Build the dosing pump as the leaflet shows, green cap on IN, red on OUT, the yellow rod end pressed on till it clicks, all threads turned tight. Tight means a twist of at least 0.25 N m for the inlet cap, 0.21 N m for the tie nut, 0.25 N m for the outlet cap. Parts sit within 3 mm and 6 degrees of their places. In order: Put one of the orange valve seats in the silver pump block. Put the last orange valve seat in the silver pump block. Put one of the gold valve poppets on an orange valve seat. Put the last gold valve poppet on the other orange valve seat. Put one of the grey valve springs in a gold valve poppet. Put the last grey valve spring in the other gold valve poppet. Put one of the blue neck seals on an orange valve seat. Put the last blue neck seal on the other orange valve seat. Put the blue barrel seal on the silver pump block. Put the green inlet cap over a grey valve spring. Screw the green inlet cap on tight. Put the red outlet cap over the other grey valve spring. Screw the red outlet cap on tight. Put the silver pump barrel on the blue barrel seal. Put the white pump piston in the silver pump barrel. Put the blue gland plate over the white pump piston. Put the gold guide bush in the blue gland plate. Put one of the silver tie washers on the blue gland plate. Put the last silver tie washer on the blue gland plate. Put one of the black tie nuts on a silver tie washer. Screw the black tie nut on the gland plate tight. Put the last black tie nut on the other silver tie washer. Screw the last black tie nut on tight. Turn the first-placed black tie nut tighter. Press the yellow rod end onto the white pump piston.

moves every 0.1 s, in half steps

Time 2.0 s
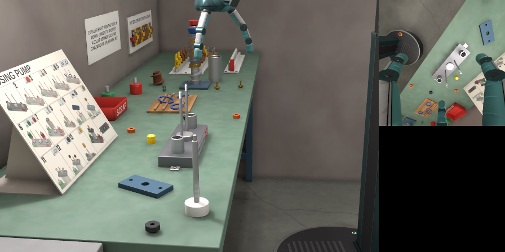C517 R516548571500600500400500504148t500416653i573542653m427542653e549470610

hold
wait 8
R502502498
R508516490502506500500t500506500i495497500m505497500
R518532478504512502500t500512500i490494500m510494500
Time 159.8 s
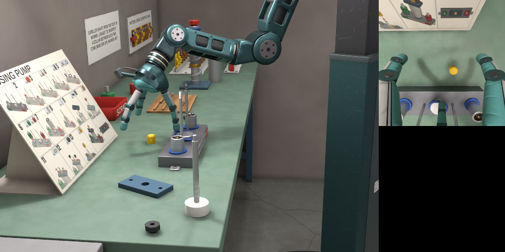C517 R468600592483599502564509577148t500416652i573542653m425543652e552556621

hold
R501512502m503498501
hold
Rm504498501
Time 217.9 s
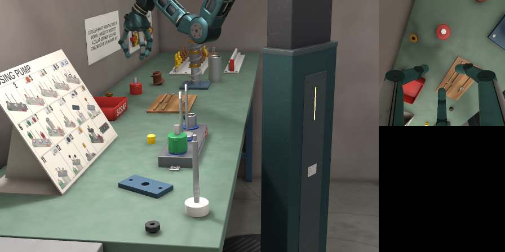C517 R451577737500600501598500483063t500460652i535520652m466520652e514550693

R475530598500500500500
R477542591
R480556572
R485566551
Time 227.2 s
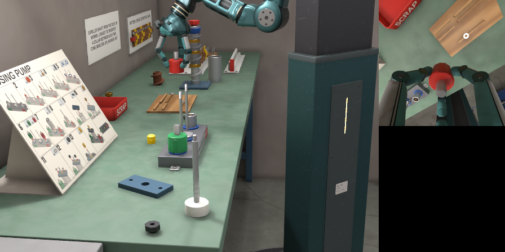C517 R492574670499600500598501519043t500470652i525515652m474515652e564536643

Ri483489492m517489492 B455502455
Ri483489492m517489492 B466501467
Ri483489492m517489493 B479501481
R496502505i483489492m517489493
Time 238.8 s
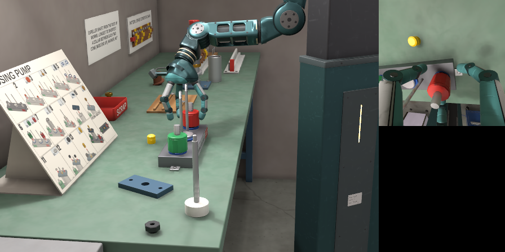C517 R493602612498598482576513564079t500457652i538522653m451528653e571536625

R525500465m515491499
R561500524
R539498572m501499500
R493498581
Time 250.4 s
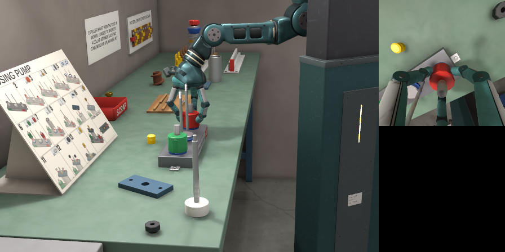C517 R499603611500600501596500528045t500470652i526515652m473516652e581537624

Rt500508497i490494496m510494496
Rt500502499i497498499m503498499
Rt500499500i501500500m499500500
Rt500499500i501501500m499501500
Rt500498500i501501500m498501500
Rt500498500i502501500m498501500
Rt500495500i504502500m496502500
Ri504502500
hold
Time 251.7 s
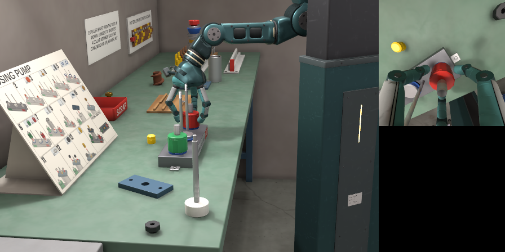C517 R500603611500600501595500532057t500463652i532518652m468519652e581537624

R502498501498450499500
R500498500498442499500
R498498499500438500500
R500500500500438500500
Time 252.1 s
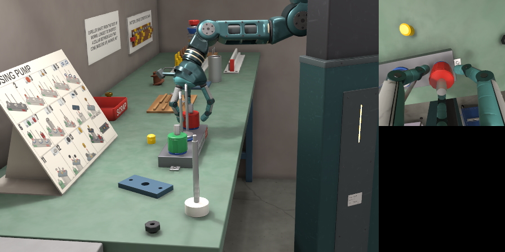C517 R500602611500600500574500567057t500463652i532518652m468519652e578537624

R499500502499446502500
R499500502500460500500
R498500499500478500500
R500500500
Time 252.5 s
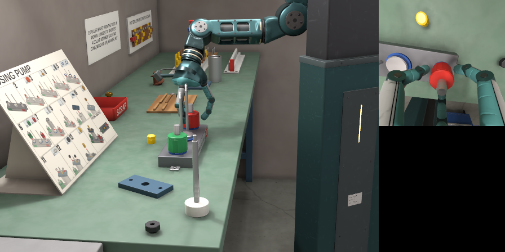C517 R500602611500600500550500587057t500463652i532518652m468519652e574537624

hold
hold
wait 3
R498502499
hold
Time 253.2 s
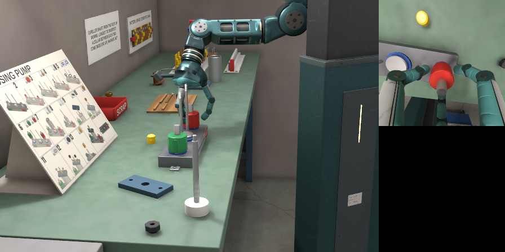C517 R500603611500600500550500587057t500463652i532518652m468519652e574537624

R500500500
hold
Rt500501500
Rt500505500i496498500m504498500
hold
Rt500505500i496498500m504498500
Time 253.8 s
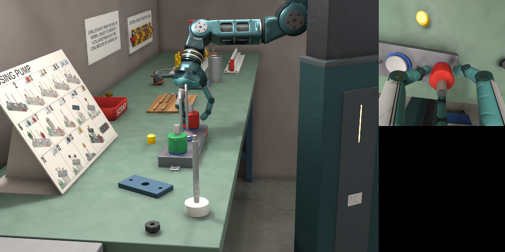C517 R500603611500600500550500587051t500466652i529517652m470517652e574537624

Rt500505500i496498500m504498500
Rt500501500i496498500m504498500
Ri501500500m504498500
Rt500505498i495497498m505497498
Rt500512496i488493495m511493495
Rt500517494i481489492m518490492
Ri481489492
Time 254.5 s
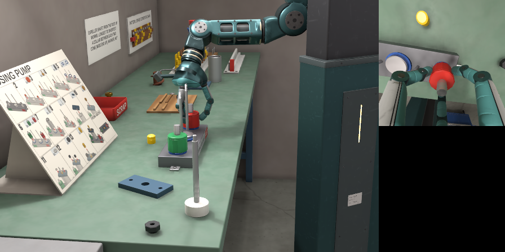C517 R500603611500600500550500587044t500469652i527516652m474515652e574537624

R499498502500514500500
R499498502500534500500
R500498500500548500500
R500498500500554500500
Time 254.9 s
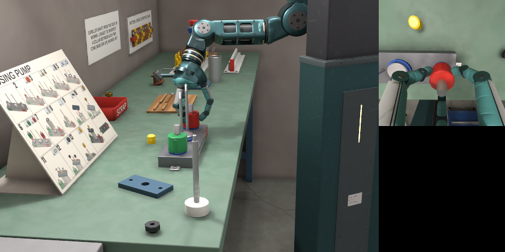C517 R500603611500600500567500575043t500470652i526515652m474515652e577537624

R500500500500554500500
R500500500500554500500
R502500501500554500500
R502500501500554500500
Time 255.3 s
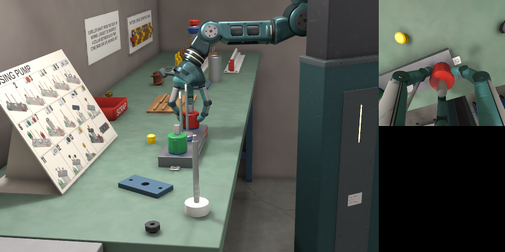C517 R499603611500600500590500544043t500470652i526515652m474515652e581537624

R502500501500542500500
R502500501500522500500
R502500501500510500500
hold
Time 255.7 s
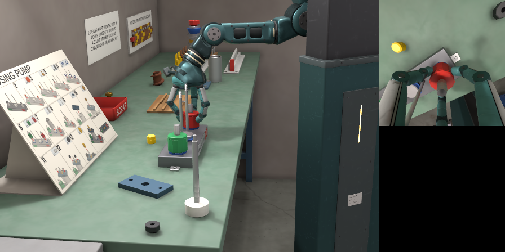C517 R499603611500600500596500529043t500470652i526515652m474515652e582537624

Rt500514495i484490493
Rt500507498i492495497m508495497
Rt500499500i499500500m500500501
Ri501500500m499501500
Rt500499500i501500500m499501500
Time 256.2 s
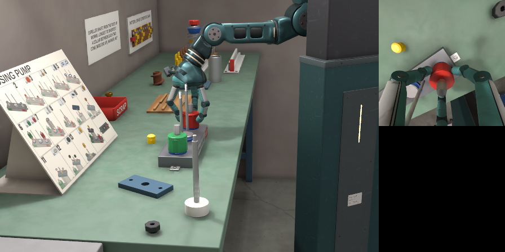C517 R500603611500600500596500527048t500468652i528516652m472516652e582537624

Rt500499500i501501500m498501500
Rt500498500i502501500m497501500
Rt500495500i504502500m496502500
hold
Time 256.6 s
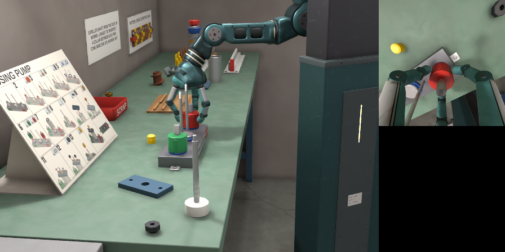C517 R500603611500600500597500526054t500464653i531518652m469518652e582537624

hold
hold
hold
R498482499t500497500i503502500m497502500
R500462500t500494500i505503500m494503500
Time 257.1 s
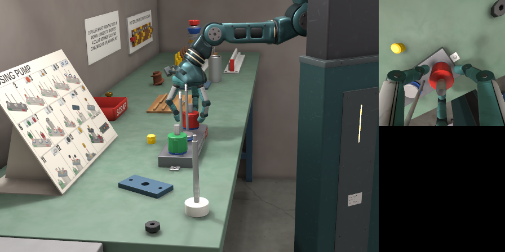C517 R500601611500600500597500526059t500462653i533519652m468519652e582537624

R500446500t500495500i505503500
R501442503
R500456509500502500500
R501476521500506500500
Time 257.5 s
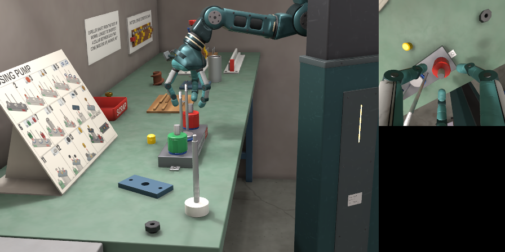C517 R500590612500600500597500525069t500457653i537521652m463522652e582537624

R503494546500514500500
R506506571500522500500
R508508590498526499500
R511506603496530498500
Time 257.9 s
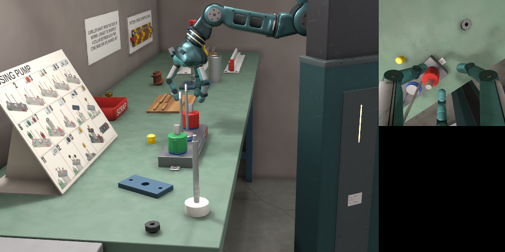C517 R501590626500600499599500511070t500457653i537522652m462522652e584537624

R512506607496530498500
R512508607498530499500
R510508602503530499500
R508510592505528498500
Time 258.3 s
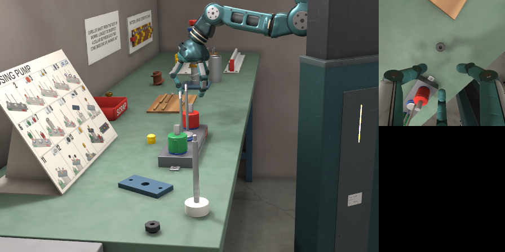C517 R503592649500600497599500488070t500457653i537522652m462522652e582537624

R504510571505520498500
R503508550506514501500
R502504525
hold
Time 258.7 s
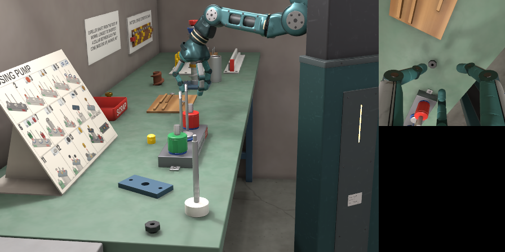C517 R504594660500600500597500477070t500457653i537522652m462522652e580537626

hold
hold
hold
B501500500
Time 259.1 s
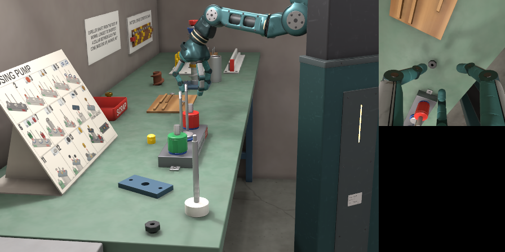C517 R504594660500600500597500477070t500457653i537522652m462522652e580537625

B507500496
B519500488
B534499475
R498502510 B546498461
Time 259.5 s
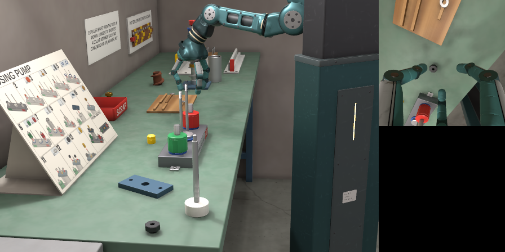C517 R502593666500600501597501476070t500457653i537522652m462522652e577537633

R496504514498502499500 B555497456
B560496454
B562496454
B560496458
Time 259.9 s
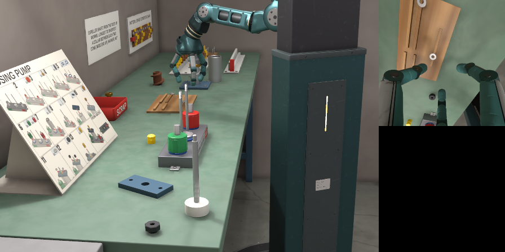C517 R500594702500600500593500464070t500457653i537522652m462522652e571537657

R503498497 B555496463
B547496468
B536497477
B522497488
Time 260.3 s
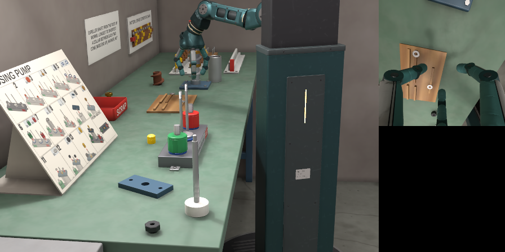C517 R503594730500600500589500455070t500457653i537522652m462522652e569537678

hold
R500496490
hold
hold
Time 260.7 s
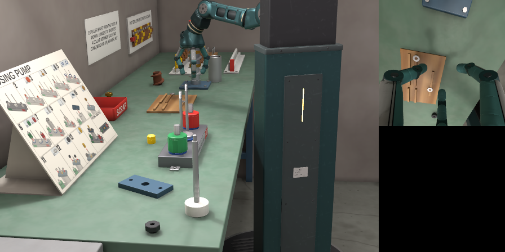C517 R503593731500600500589500455070t500457653i537522652m462522652e569537680

hold
hold
hold
hold
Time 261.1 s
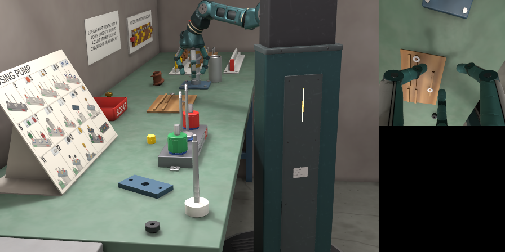C517 R503594732500600500589500455070t500457653i537522652m462522652e569537680

hold
hold
R509484508500502500500 B500500500
R519470516498506502500
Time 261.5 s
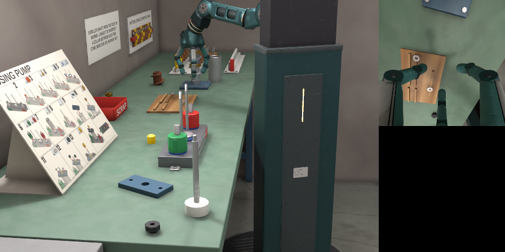C517 R503592732500600500589500454070t500457653i537522652m462522652e569537680

R537458530498510502500
R556454545498512500500
R568456555496514499500
R571462562496516499500
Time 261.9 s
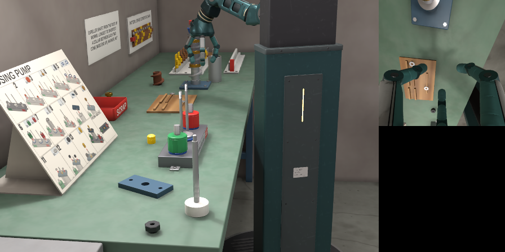C517 R514583740499600498584500447070t500457653i537522652m462522652e569537681

R572470566497516497500
R573476571497514497500
R570482576497514497500
R565488581499514496500
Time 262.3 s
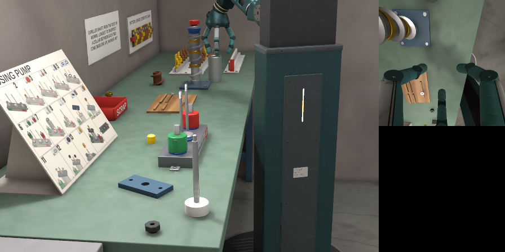C517 R530577756499600495578497437070t500457653i537522652m462522652e567536688

R555496587499516496500
R544502591499516496500
R524506597501514496500
R503508601503514497500
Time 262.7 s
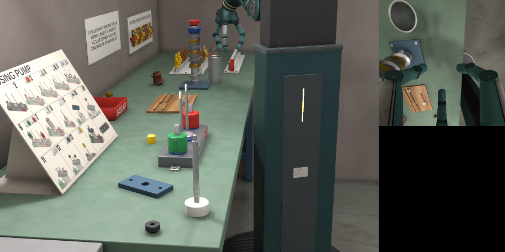C517 R539577775501600494570495429070t500457653i537522652m462522652e565533703

R483510601504516499500
R466512595506516499500
R456516585506514499500
R452518574508512502500
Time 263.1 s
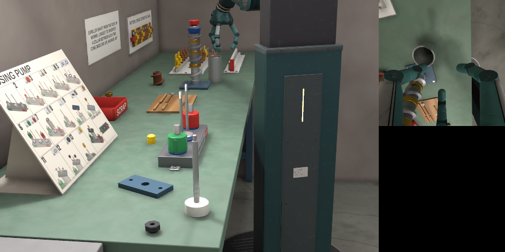C517 R534580796502600496562496421070t500457653i537522652m462522652e560525720

R462520553507510504500
R475522531506508501500
R487514512504504501500
hold
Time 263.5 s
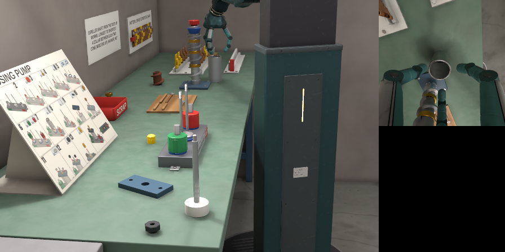C517 R528584804501600499557499418070t500457653i537522652m462522652e557520727

R498500498
hold
hold
hold
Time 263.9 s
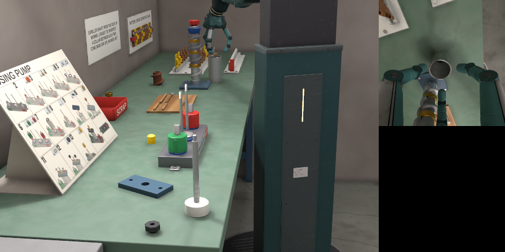C517 R528584804500600500557500418070t500457653i537522652m462522652e557520727

R497514503
R497528505
R497536505
R499538504
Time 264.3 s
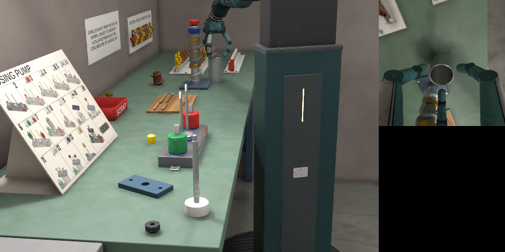C517 R527590805500600499557499418070t500457653i537522652m462522652e556519729

R500532502
R500524500
hold
R500502500
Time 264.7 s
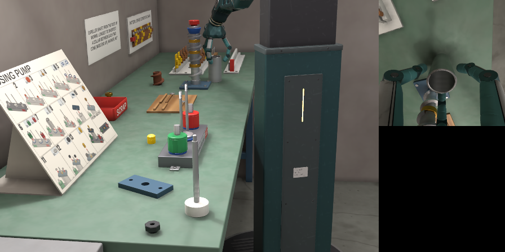C517 R527595805500600500557500418070t500457653i537522652m462522652e555517730

hold
hold
Rt500505500i496498500m504498500
hold
Rt500505500i496498500m504498500
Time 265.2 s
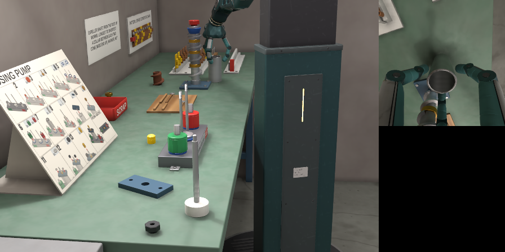C517 R527594805500600500557500418063t500461653i535520652m465520652e555517730

Rt500505500i496498500m504498500
Rt500505500i496498500m504498500
Rt500505500i496498500m504498500
Rt500501500i496498500m504498500
Rt500501500i499500500m501500500
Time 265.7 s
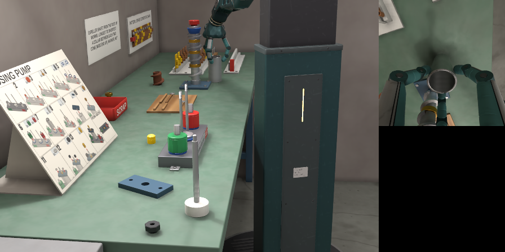C517 R527594805500600500557500418054t500465653i531518652m469518653e555517730

Rt500507498i493496498m508496498
Rt500514496i485491495m515491495
Rt500518494i480488492m520488492
Rm519489492
R500490500
R500474500
R504456493502496502500
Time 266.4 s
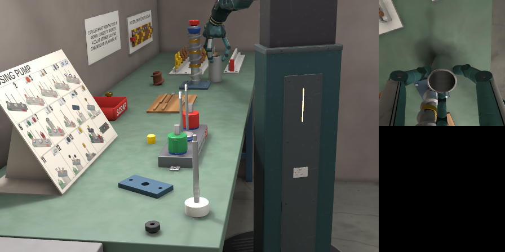C517 R527593805500600499557499418052t500466653i530517652m471517652e556518729

R513448478501490504500
R526450454497486503500
R537458430498482502500
R541470411498480502500
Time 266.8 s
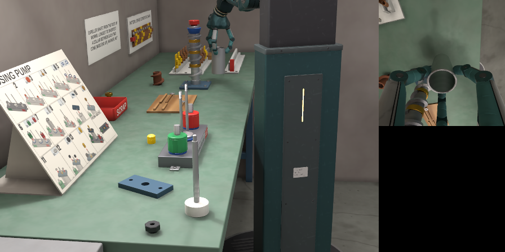C517 R532583796498600499565500424051t500466653i530517652m471517652e561526719

R537480402498478502500
R527476401498478500500
R513470401498478500500
R494462403496478499500
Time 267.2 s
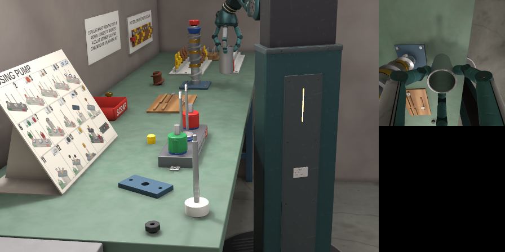C517 R538579774498600498576500436051t500466653i530517652m471517652e566534701

R474456409497478497500
R454452417498478498500
R438454424498480498500
R427464429498480498500
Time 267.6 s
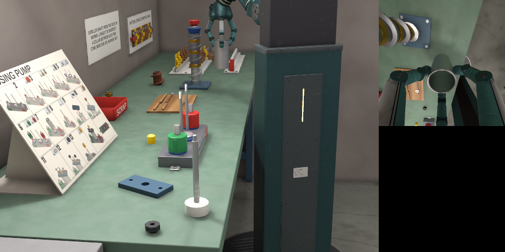C517 R530570756501600497586498449051t500466653i530517652m471517652e566536691

R418474434498478500500
R413484437500478500500
R410492440502478500500
R412500445502482502500
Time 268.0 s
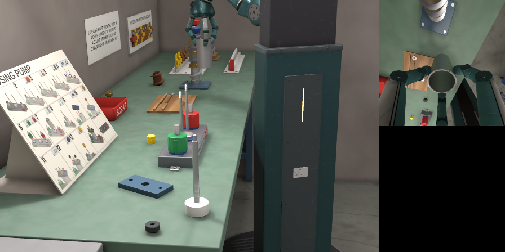C517 R512567742503600498593497463051t500466653i530517652m471517652e563536689

R415506447502488502500
R429508456503494503500
R449506471503498505500
R471504484
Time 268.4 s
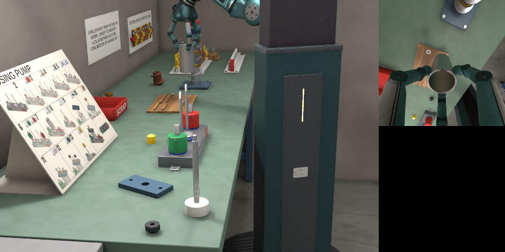C517 R496569733501600500595499469051t500466653i530517652m471517652e559536688

R489500494
hold
Ri482488492
Ri482488492
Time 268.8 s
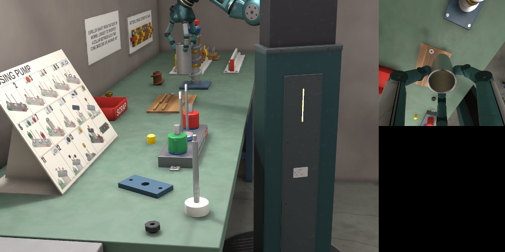C517 R495570732500600500595500469051t500466653i530517652m471517652e559536688

Ri482488492 B498500500
Ri482488492 B493500500
Ri482488492 B486500499
Ri482488492 B478500498
